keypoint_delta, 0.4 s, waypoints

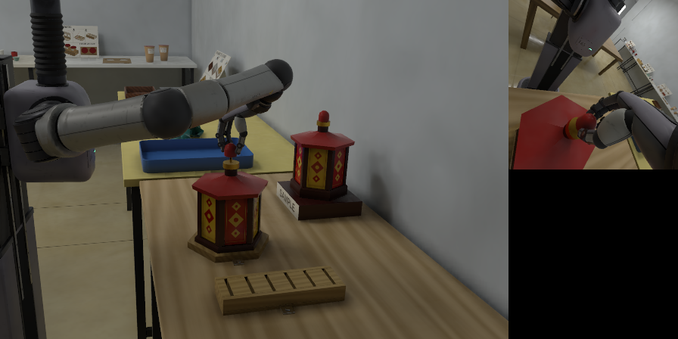R -43 321 1127, -4 100 -6, -84 -1 54, 22, tips 12 21 104, 17 56 105, 3 56 104, -10 50 102. Base. Camera 564, 1 31 95, 100 -4 0

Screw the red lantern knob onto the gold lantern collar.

R501497500486499509511499492t502512497i500492498m500497499r500500500 B500500500
